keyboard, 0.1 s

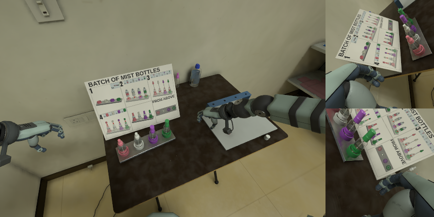R 203 553 401, -1 100 3, -75 -3 66, 50, tips 12 8 104, 19 71 105, 5 71 105, -8 34 55. L -382 449 246, 0 100 -1, -50 -1 -87, 49, tips 12 -8 104, 20 -70 105, 5 -70 105, -8 -34 55. Base. Head 0 48. Camera 660, 0 74 67, 100 0 0

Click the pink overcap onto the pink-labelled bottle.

R> d28 f8 w1 q4
